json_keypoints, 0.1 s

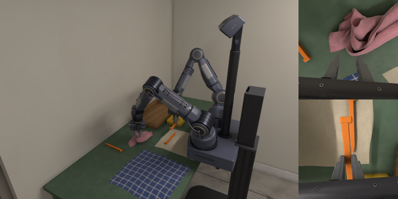R 343 -75 122, 0 0 -100, 100 1 0, 13. L 542 163 79, 12 -1 -99, -64 -76 -7, 34. Base. Camera -215 1195 922, 48 -78 -40, -86 -51 -4
{"right": {"points": [343.7, -75.0, 242.1, 327.0, -75.0, 122.2, 359.7, -74.8, 122.1]}, "left": {"points": [528.2, 164.3, 197.7, 524.9, 142.5, 76.7, 559.5, 183.5, 80.3]}, "base": [0.0, 0.0, 0.000]}

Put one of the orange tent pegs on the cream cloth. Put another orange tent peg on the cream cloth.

{"right": {"points": [337.6, -41.1, 205.5, 327.1, -40.9, 85.6, 347.1, -41.1, 85.5]}, "left": {"points": [565.4, 200.5, 197.3, 568.6, 174.4, 76.8, 596.1, 223.9, 80.2]}, "base": [0.1, 0.0, 0.000]}
